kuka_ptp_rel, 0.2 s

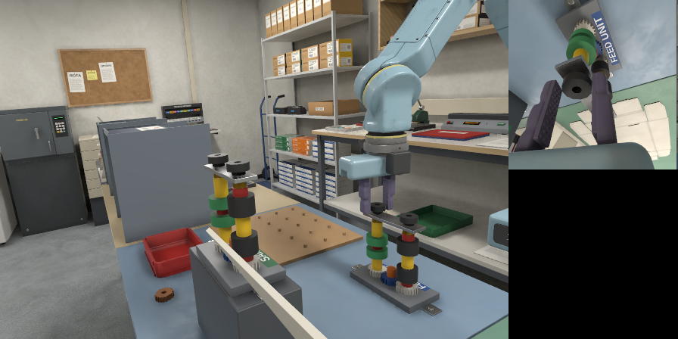R joints 20 30 14 106 -24 52 -93, 541 -82 144, 1 0 -100, -98 20 -1, 33. Torso joints 534. Camera 981 324 344, -42 -88 -22, -89 45 -8

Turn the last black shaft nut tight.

PTP_REL {A1 3.47, A2 0.65, A3 4.29, A4 -0.34, A5 -3.42, A6 0.66, A7 -15.77}
